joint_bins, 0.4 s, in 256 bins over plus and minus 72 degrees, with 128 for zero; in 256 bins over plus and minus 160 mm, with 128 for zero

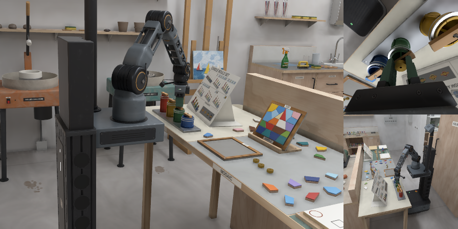R joints -36 36 103 0 41 -113, 434 273 959, 0 0 -100, 50 87 0, 24. Torso joints 583. Base. Camera -443 -1441 1426, 42 87 -27, 90 -42 5

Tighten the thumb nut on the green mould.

128 128 128 128 128 211 1 128 128 128 128
